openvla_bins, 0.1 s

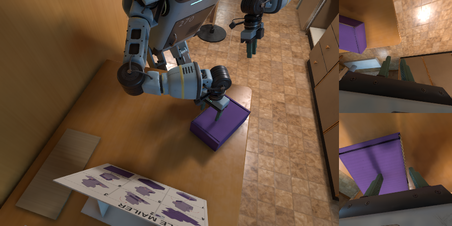R 178 -1 853, 0 58 82, -70 -58 42, 71. L 380 -276 894, 24 73 64, 68 -60 43, 27. Base. Camera 1544, 1 -57 -82

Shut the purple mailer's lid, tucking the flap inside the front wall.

128 123 121 128 128 128 164 128 128 128 128 128 128 155 128 128 128
